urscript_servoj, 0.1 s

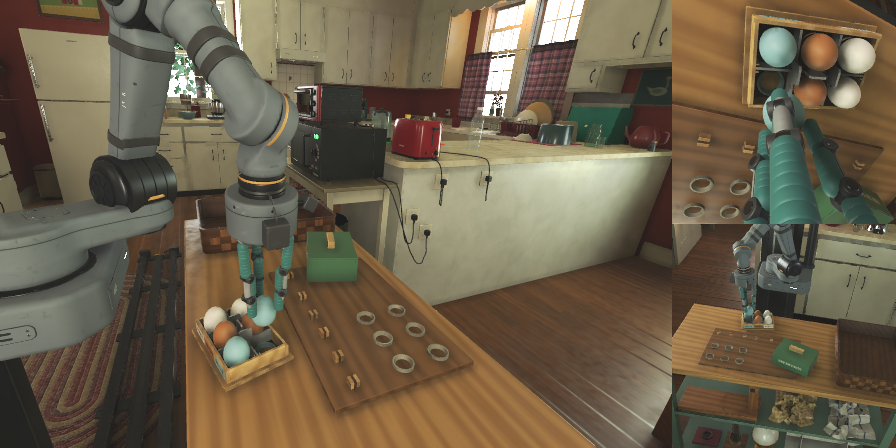R joints -27 78 12 125 -9 57 46, 375 -105 117, 0 14 -99, -89 44 6, 35. Torso joints 653. Base. Camera 277 -580 434, 40 85 -35, 91 -42 4
servoj([-0.4633, 1.3553, 0.2165, 2.1881, -0.1499, 0.9944, 0.7951])
rq_move(185)
set_torso([0.653])
set_base([0.000, 0.000, 0.0000])

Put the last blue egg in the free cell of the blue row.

servoj([-0.4637, 1.3563, 0.2342, 2.1914, -0.1434, 0.9750, 0.7983])
rq_move(194)
set_base([0.000, 0.000, -0.0001])
